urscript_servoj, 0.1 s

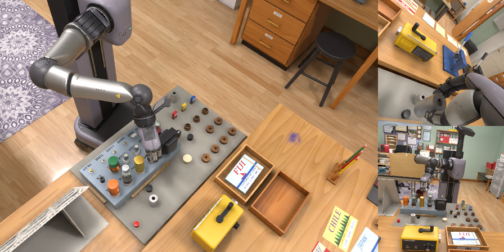R joints 142 78 42 100 -114 -74 67, 502 -423 222, 2 1 -100, 71 -70 0, 23, tips 13 22 104, 20 57 105, 5 57 105, -8 36 46. Torso joints 686. Base. Camera 733 -843 1089, -17 54 -82, 89 44 11
servoj([2.4702, 1.3601, 0.7372, 1.7471, -1.9841, -1.2951, 1.1749])
rq_move(183)
set_thumb([0.013, 0.022, 0.104])
set_index([0.020, 0.057, 0.105])
set_middle([0.005, 0.057, 0.105])
set_ring([-0.008, 0.036, 0.046])
set_torso([0.686])
set_base([0.000, 0.000, 0.0000])

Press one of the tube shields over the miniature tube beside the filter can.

servoj([2.6304, 1.7659, 0.8462, 2.0002, -2.0684, -1.4800, 0.8165])
rq_move(229)
set_thumb([0.014, 0.032, 0.102])
set_index([0.019, 0.052, 0.104])
set_middle([0.005, 0.052, 0.103])
set_ring([-0.008, 0.035, 0.047])
